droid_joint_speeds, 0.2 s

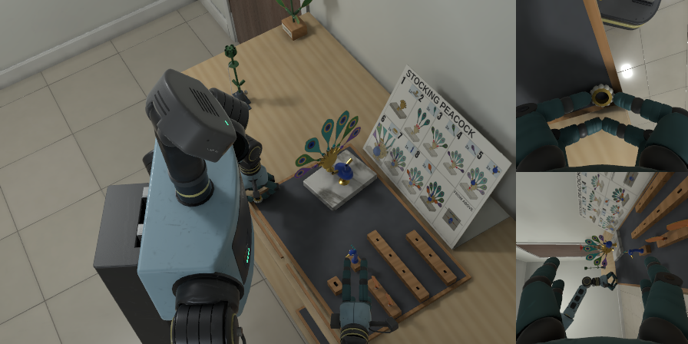R joints 0 28 -47 95 111 -38 76, 326 61 216, 11 97 -20, 4 -21 -98, 112, tips 19 -66 131, 19 66 131, -19 66 131, -19 -66 131. L joints -43 7 38 86 36 -58 -37, 58 478 3, 1 0 -100, -98 -18 -1, 24, tips 19 20 108, 19 -20 109, -19 -6 108, -19 6 108. Torso joints 929. Base. Camera 310 -729 1669, -12 61 -78, 99 2 -14

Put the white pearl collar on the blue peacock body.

[0.00, 0.00, 0.00, 0.00, 0.00, 0.00, 0.00, 0.00, 0.000, 0.000, 0.000, 0.000, 0.000, 0.000, 0.000, 0.000, 0.000, 0.000, 0.000, 0.000, -0.06, -0.02, 0.02, 0.12, 0.00, -0.06, 0.03, 0.92, 0.000, 0.000, 0.000, 0.000, 0.000, 0.000, 0.000, 0.000, 0.000, 0.000, 0.000, 0.000, 0.000, 0.000, 0.000, 0.00]
